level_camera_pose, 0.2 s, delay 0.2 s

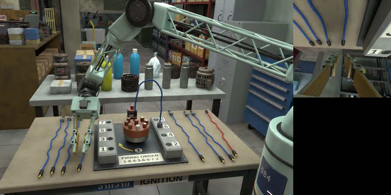R -264 568 878, 3 58 -82, 100 -2 2, 25. Base. Camera 655, 1 35 94, 100 -3 0
R434642469503558418600498502025 B500500500

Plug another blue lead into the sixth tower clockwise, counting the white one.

R433645469500558418600500500025
